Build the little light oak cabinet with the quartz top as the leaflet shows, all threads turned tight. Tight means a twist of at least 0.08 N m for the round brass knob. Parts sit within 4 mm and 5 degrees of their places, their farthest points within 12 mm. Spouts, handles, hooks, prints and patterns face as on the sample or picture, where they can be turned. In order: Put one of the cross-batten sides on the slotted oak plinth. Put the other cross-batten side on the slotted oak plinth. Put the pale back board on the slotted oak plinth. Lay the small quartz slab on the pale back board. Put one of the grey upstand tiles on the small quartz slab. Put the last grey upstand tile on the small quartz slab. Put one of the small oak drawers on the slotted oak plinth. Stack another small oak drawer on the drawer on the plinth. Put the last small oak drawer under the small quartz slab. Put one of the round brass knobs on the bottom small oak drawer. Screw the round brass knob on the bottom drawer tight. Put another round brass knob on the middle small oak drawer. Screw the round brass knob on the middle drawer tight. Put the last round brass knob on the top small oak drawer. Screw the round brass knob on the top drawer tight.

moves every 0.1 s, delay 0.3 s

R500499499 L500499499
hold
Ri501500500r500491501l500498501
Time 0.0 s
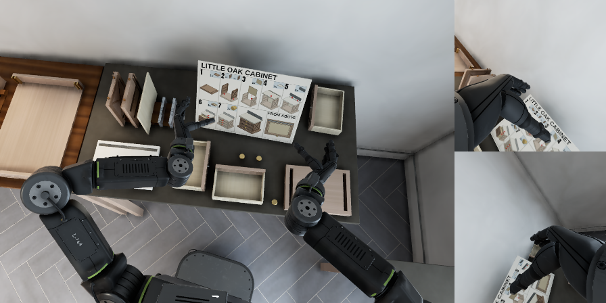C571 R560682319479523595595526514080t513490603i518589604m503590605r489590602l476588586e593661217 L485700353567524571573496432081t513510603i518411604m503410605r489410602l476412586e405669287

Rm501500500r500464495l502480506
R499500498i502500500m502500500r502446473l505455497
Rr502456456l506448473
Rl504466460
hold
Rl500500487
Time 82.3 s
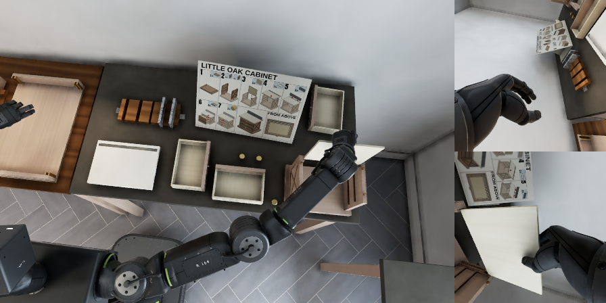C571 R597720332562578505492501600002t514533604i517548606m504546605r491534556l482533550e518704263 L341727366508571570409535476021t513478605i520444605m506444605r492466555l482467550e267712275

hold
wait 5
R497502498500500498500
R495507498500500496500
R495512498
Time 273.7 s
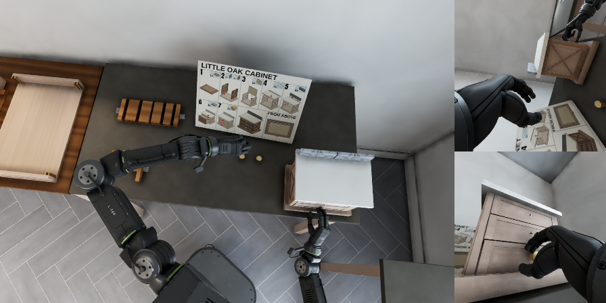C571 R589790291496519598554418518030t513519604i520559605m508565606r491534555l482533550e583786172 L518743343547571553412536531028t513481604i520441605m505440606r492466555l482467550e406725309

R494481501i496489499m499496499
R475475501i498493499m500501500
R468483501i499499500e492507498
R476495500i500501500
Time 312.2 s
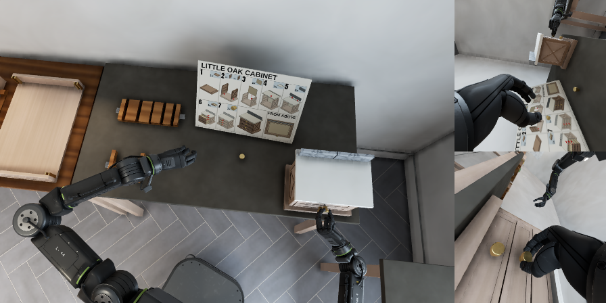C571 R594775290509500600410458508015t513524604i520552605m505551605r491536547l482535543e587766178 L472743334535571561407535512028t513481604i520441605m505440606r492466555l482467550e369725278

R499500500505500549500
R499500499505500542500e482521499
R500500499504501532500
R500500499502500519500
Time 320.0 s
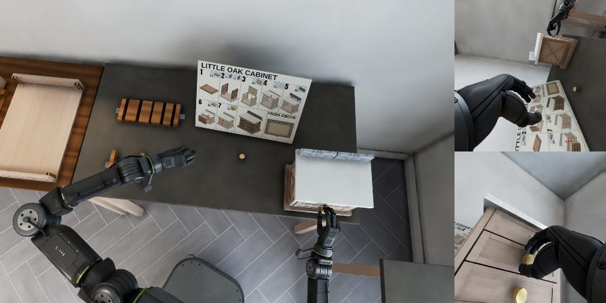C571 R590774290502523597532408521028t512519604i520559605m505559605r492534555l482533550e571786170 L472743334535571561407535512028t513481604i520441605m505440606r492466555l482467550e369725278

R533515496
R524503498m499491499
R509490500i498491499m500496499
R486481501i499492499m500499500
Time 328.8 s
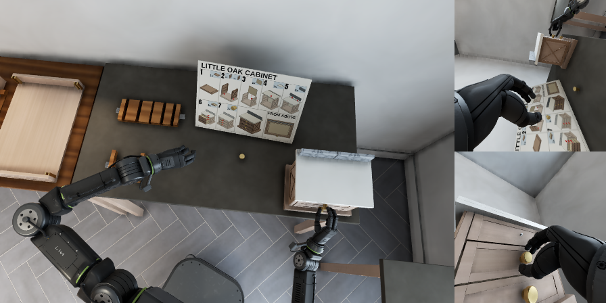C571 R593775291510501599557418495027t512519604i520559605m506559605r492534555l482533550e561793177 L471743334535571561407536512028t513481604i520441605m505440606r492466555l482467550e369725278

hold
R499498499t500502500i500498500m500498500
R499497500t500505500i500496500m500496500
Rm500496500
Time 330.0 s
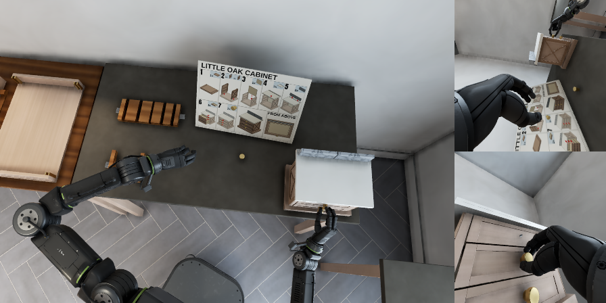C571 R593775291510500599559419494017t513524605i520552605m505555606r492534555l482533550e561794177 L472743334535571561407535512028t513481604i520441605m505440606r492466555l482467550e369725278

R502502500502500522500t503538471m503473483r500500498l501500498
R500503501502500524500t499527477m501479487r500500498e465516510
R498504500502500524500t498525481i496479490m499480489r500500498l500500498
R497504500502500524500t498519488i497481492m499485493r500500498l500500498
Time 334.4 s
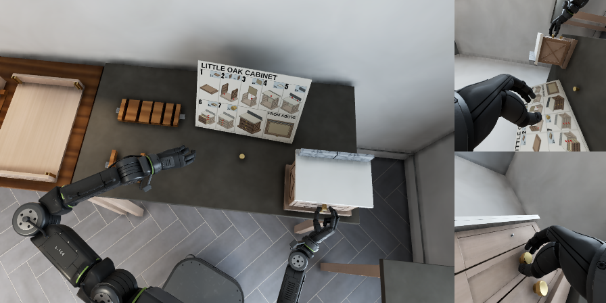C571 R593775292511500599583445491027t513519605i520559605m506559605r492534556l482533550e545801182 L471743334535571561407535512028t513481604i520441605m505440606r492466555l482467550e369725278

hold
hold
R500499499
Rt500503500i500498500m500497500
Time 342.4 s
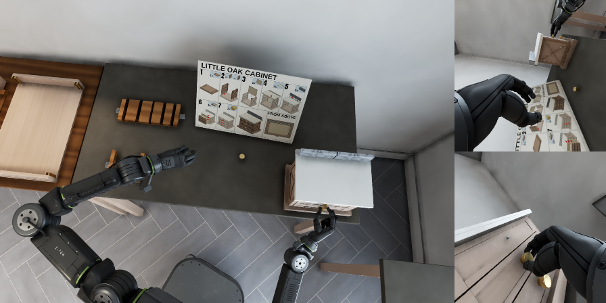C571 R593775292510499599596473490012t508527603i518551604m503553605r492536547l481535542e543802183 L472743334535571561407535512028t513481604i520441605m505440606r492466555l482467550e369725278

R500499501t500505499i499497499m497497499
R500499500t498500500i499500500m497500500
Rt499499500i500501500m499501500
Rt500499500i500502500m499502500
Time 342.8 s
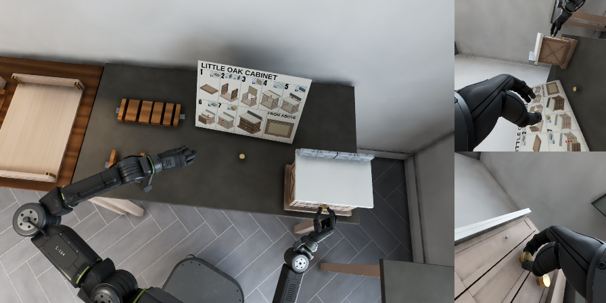C571 R593775291510499599596474490013t510526604i520551605m506553605r492536547l481535542e543802182 L472743334535571561407535512028t513481604i520441605m505440606r492466555l482467550e369725278

R500500499t501499500i500502500m499503500
R499500495t502493500i500507500m499507500r500500501l500500501
R499500487t504492500i500510500m501507500r500497503l501498504
R498499480t503494500i500507500m502504500r500498505l500499503
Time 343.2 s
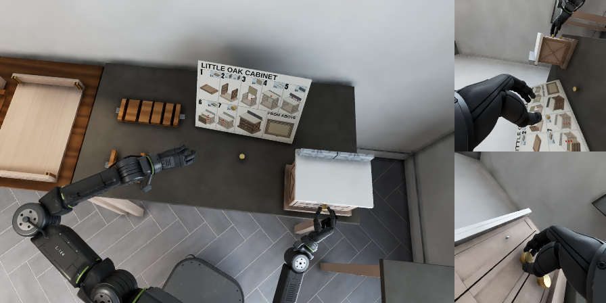C571 R593775292510499599596474490016t507525604i520553605m504554605r492536547l481535542e544802182 L472743334535571561407535512028t513481604i520441605m505440606r492466555l482467550e369725278

R498499475t503498500i500502500r500499503l501499505
R498499477r500500502
R499500484m501500500r500501503l501499503
Rl500499502
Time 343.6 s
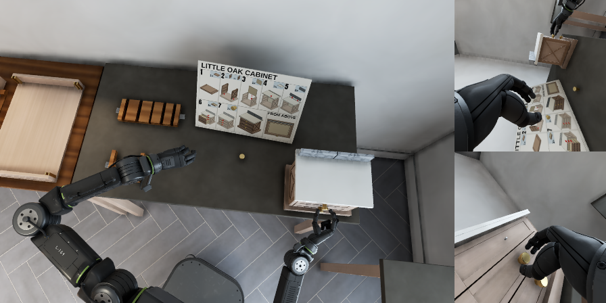C571 R593775290510500599596474490030t510518604i520561605m503561605r492534549l482534545e544802179 L472743334535571561407535512028t513481604i520441605m505440606r492466555l482467550e369725278

Rr500501503
Rr500500502l500500501
hold
R500499499500500499500m500499500r500499501
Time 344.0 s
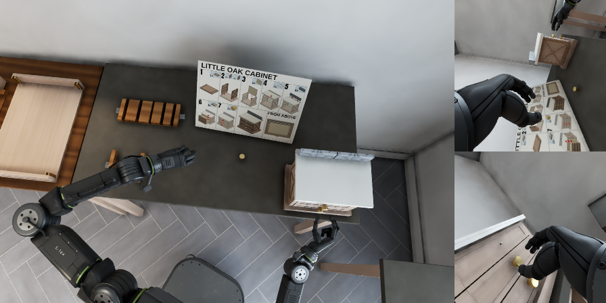C571 R592775283510500599596474490031t512517604i520561605m505561605r492534553l482533549e543802173 L472743334535571561407535512028t513481604i520441605m505440606r492466555l482467550e369725278

R501499501499500495500t501514497i499493499m500493498r500499499l500500499
R501499503499500490500t500502500i500498500m500498500r500499500l501500500
R502499505498500483500t502517496i499492498m500492497r500500499l500500499
R501499506498500479500t500495502i501502501m500502501r500500501l500500501e487504513
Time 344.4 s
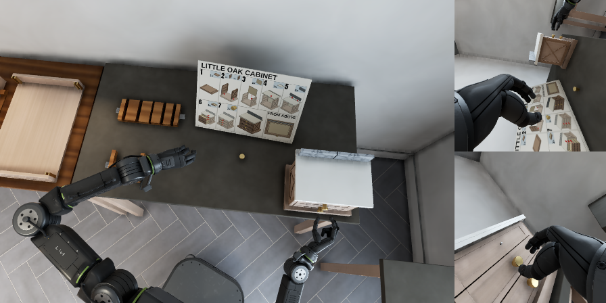C571 R592775283510500599596473490030t512518604i520561605m505561605r492534555l482533550e543802173 L472743334535571561407535512028t513481604i520441605m505440606r492466555l482467550e369725278

R501500507497501477500e497501511
R501501508497500477500i501504501
R501500507497500477500
R502499508498500479500m500501500
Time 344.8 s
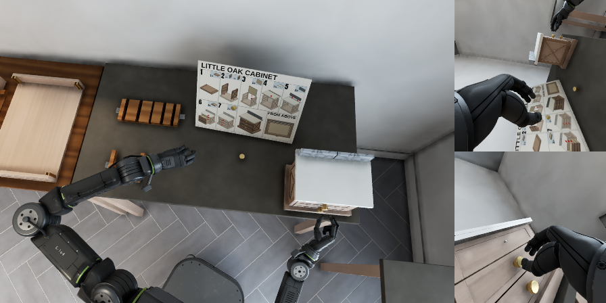C571 R592775285510500599589454491017t513527603i519556605m505556604r492534555l482533550e541803176 L472743334535571561407535512028t513481604i520441605m505440606r492466555l482467550e369725278

R502499512499500485500
R502499516
R501499512
R500500506499500499500
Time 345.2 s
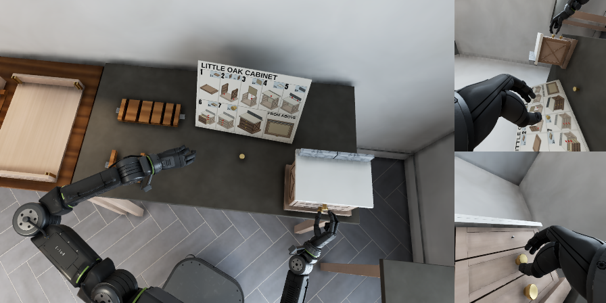C571 R593775288511500599574433492026t513520605i520559605m505559605r492534556l482533550e548800176 L472743334535571561407535512028t513481604i520441605m505440606r492466555l482467550e369725278

hold
hold
hold
Rt500506500i500496500m500496500
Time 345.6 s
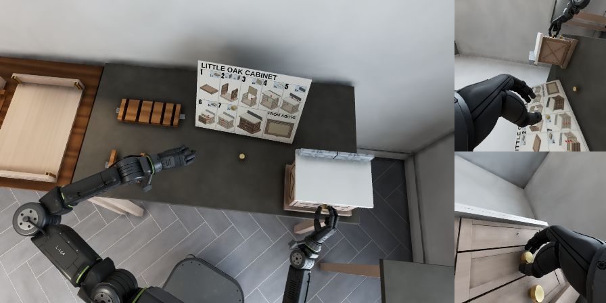C571 R593775292511500599571429493026t513520605i520559605m505559605r492534556l482533550e552798180 L472743334535571561407535512028t513481604i520441605m505440606r492466555l482467550e369725278

Rt500507500i500495500m500495500
Ri500495500m500495500
Rt500501499i500495500m500495500
Rt501511497i499496499m500496499l500500499
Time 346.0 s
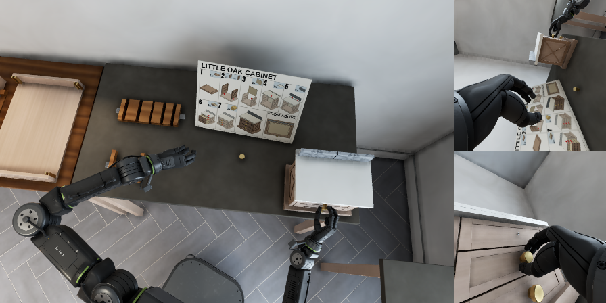C571 R593775292511501599570429493022t513522605i520557605m505557605r492534556l482533550e552798180 L472743334535571561407535512028t513481604i520441605m505440606r492466555l482467550e369725278

Rt504532486i498487495m499487494r500500498l500500498
Rt507546470i496478489m499479487l501500498
Rt508547466i496476488m499477486r500500497l501500498
Rt508545468l501501498
Rt508542471i494481490m501478487r500500498
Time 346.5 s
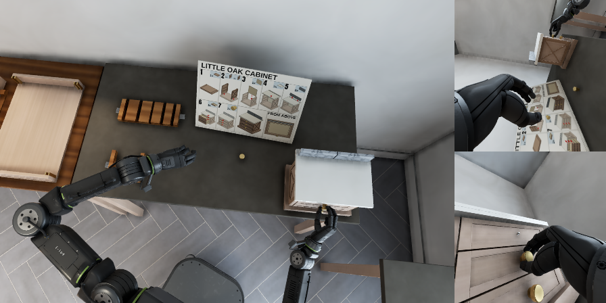C571 R593775292511501599570429493015t512526604i520553605m505553605r492534555l482533549e552798180 L472743334535571561407535512028t513481604i520441605m505440606r492466555l482467550e369725278

R502499498501500501500t508539476i495483492m501480490r500500498l500500498
Rt507534482i496485494m501483492r500500498l500500498
R501499499501500503500t505528487i496489496m501486494r500500498
R501499499501500504500t504522491i497492497m501489495r500500498l500500498
R501499499501500506500t503517494i497494498m501492497r500500498
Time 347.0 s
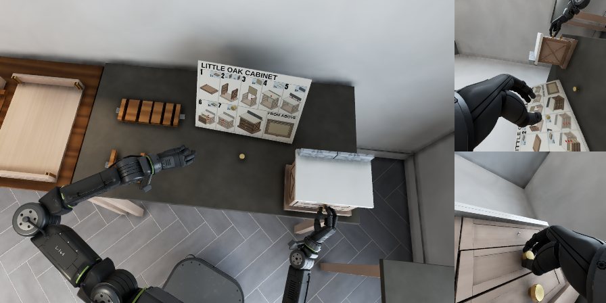C571 R593775292511501599571429493011t511528604i522550604m504553605r492534552l483533547e552798180 L472743334535571561407535512028t513481604i520441605m505440606r492466555l482467550e369725278

R500499499501500510500t503513496i498496498m501494497r500501498l500501498
R500500500501500514500t504514496
R500500500502500518500t504517494i498494498m500492496e467510514
R500499500502500520500t506525490i498489497m499487495r499501499l500501500e473507512
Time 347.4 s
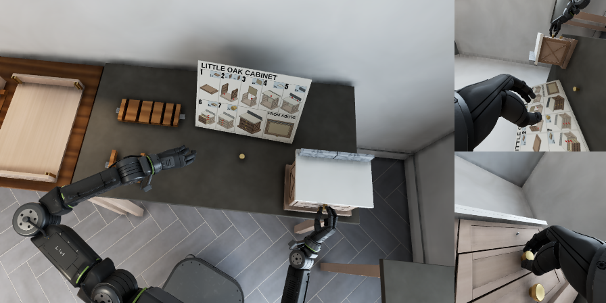C571 R593775292511500599573432492013t511527604i521551605m505554605r492533549l482533544e551799180 L472743334535571561407535512028t513481604i520441605m505440606r492466555l482467550e369725278

R500499499503500520500t508536481i497483494m499481491e488503506
R500499499502500520500t510542474i496480491m499478488r499501499
R500500500502500521500t511540476i496482492r500501499
R500500499502500519500t510534482i496487494m496483492l500500499
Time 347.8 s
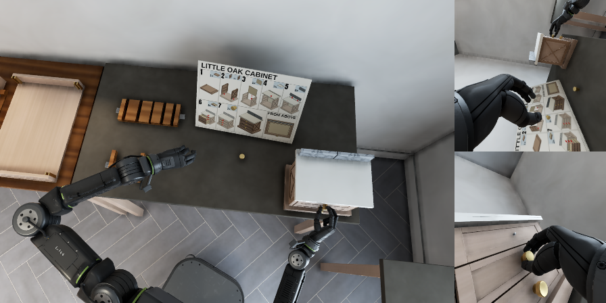C571 R593775292510500599585448491014t510527604i520552605m505555605r492534548l482534543e541802184 L472743334535571561407535512028t513481604i520441605m505440606r492466555l482467550e369725278

R500500499501500513500t512531484i495490495
R500500499t512525489i494492496m500487494
Rt513520493i495494498m499489496r500501500
Rt513517494m499490496
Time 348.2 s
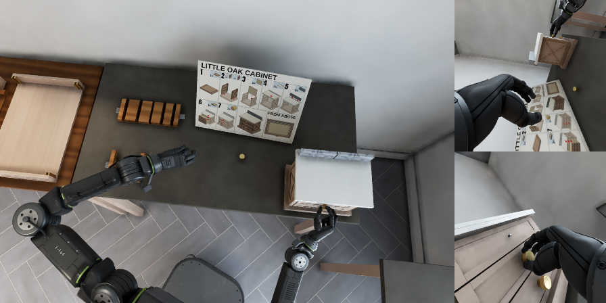C571 R593775292511500599594467490010t508528604i523548604m504554605r491536547l482535543e542802184 L472743334535571561407535512028t513481604i520441605m505440606r492466555l482467550e369725278

Rt514518493m500487495
R501501500t506512496i499494498m500491497
R502502500t492501500i500499500m500498500
Rt490492502i501502500m500501500
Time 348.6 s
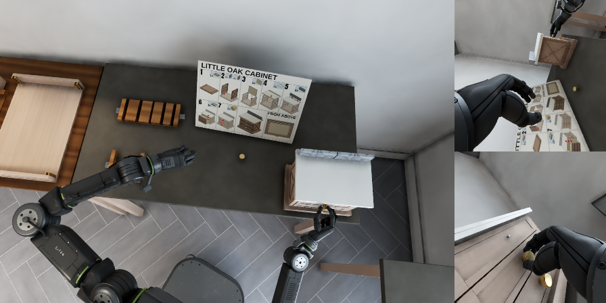C571 R593775292511500599596474490013t511528604i520551605m504556605r492536547l482535542e543801183 L472743334535571561407535512028t513481604i520441605m505440606r492466555l482467550e369725278

Rt490492502i501503500m500502500
R502502500t490494501i501503500m500503500
Rt492497499i500503500m500503500
R501499494t496493499i499506500m500505500r500499502l500500501
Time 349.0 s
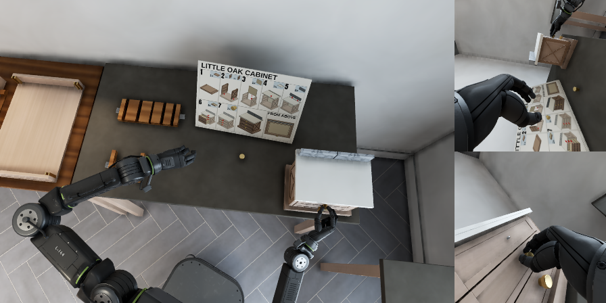C571 R593774292511500599596474490008t521533603i520550605m504555605r492537547l482535542e544801183 L472743334535571561407535512028t513481604i520441605m505440606r492466555l482467550e369725278

R499499485t499493499i499507500m501503500l500499502
R498502478500500498500t502495500i499504500m501500500r500498505l501498505
R498511478500500494500t503499501r500499503l500499503
R499520483500500489500t503501501r500498504e478507489
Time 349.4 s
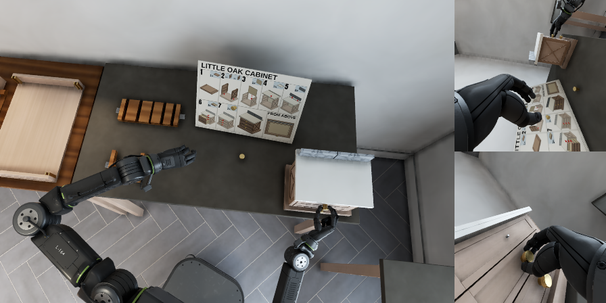C571 R593775293510501599596474490020t509524604i521555605m504559605r492536547l482535542e544801183 L472744334535571561407535512028t513481604i520441605m505440606r492466555l482467550e369725278

R500529490499500485500r500498503l500500501e478506496
R499531496498500484500r500499503l500500502e491502498
R499529500498500486500e506498496
R499521500499500488500r500501502l501499503e517495494
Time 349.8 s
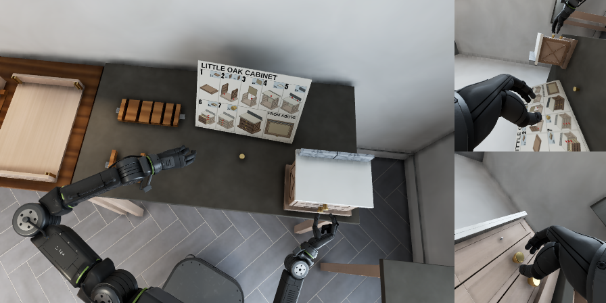C571 R593777286511500599595471490029t511518604i520560605m505560605r492535551l482533546e540803177 L472743334535571561407535512028t513481604i520441605m505440606r492466555l482467550e369725278

Re515496496
R500504499l501500501
Rl500500501
hold
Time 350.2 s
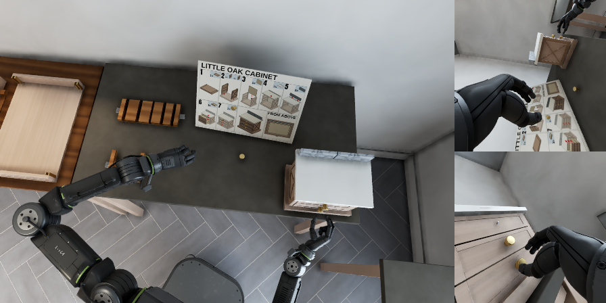C571 R593788285511500599588453490028t512519605i520560605m505560605r492533555l482533548e540803176 L472743334535571561407535512028t513481604i520441605m505440606r492466555l482467550e369725278

hold
R501499506
R502499512
R502499518
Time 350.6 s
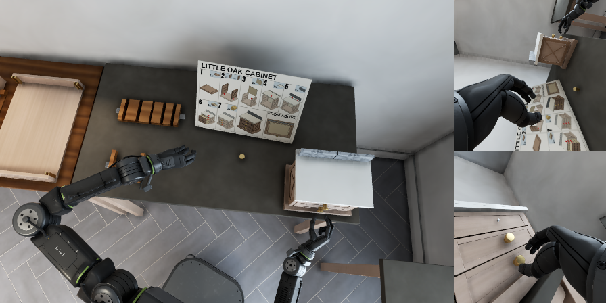C571 R592789285511500599586450491028t512519605i520560605m505560605r492534556l482533550e542802175 L472743334535571561407535512028t513481604i520441605m505440606r492466555l482467550e369725278

R502499517
R501499512
hold
hold
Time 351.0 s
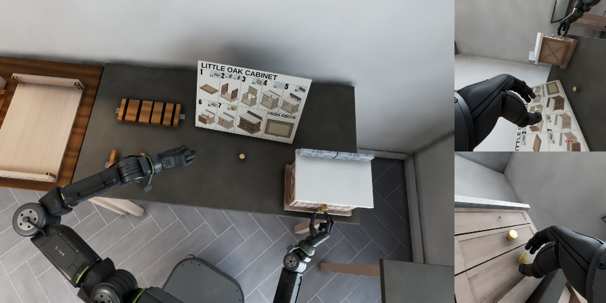C571 R593789290511500599586450491028t512519605i520560605m505560605r492534556l482533550e543802179 L472743334535571561407535512028t513481604i520441605m505440606r492466555l482467550e369725278

hold
hold
Rt500504500i500499501m500497500
Rt500506500i500493501m500495500
Ri500495500m500495500
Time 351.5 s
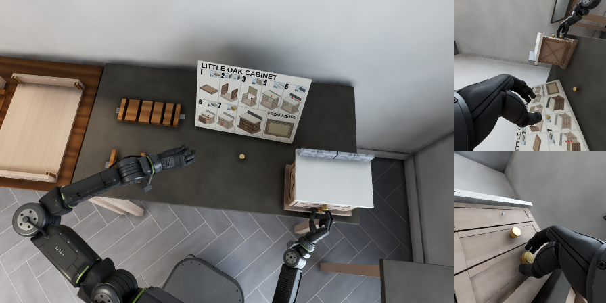C571 R593789292511500599586450491028t512519605i520560605m505560605r492534556l482533550e543802182 L472743334535571561407535512028t513481604i520441605m505440606r492466555l482467550e369725278

Rt500505500i500493500m500495500
Rt501506498i500496499m500497499l500500499
Rt503528488i498486495m500488494r500500498l500500498
Rt507544472i497478489m499479487l501500498
Rt508546467i496476487m499476485r500500497l501500498
